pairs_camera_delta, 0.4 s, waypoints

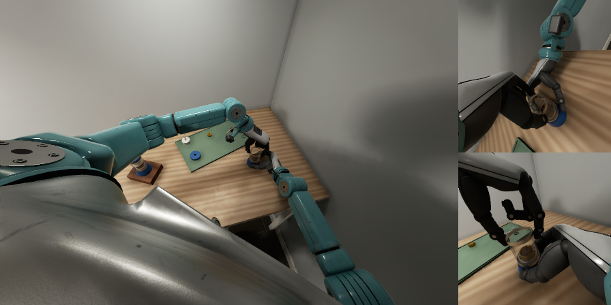R 120 33 695, -71 1 71, 51 -69 51, 49, tips 15 12 125, 21 73 125, 4 78 125. L 115 -3 646, -1 59 81, -99 -11 7, 26, tips 15 -18 124, 15 -74 125, 7 -44 64. Base. Head 30 54. Camera 605, 0 -59 -81

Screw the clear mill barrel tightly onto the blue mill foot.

R: position x=-1 y=+1 z=+1 rotation rx=+0.1 ry=+0.0 rz=+0.0 grip=-15 thumb thumb_x=+1 thumb_y=+31 thumb_z=-6 index index_x=-1 index_y=-21 index_z=-6 middle middle_x=+0 middle_y=-9 middle_z=-2 | L: position x=+1 y=+2 z=+0 rotation rx=-0.3 ry=+27.4 rz=+37.5 grip=-14 thumb thumb_x=+1 thumb_y=-16 thumb_z=-3 index index_x=+1 index_y=+16 index_z=-4 middle middle_x=+0 middle_y=+0 middle_z=+0 | base forward=+0 left=+0 turn_left=+0.0 | head pan=-0.1 tilt=+0.0
